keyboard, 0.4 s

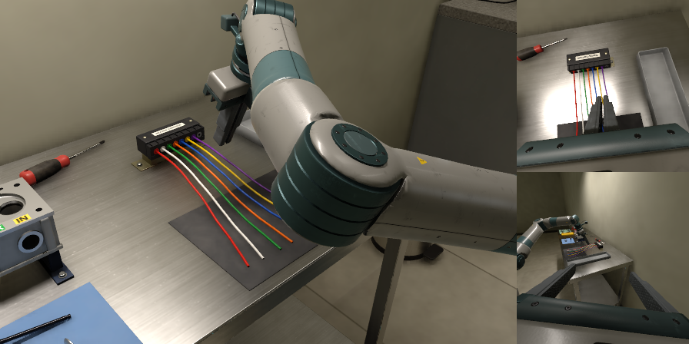R 599 234 1157, -91 32 -26, -24 12 97, 128. L -54 447 805, -28 91 31, 74 0 67, 4. Base. Camera 542, 1 55 84, 100 -3 0

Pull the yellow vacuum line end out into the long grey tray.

L> a7 f17 w7 z3
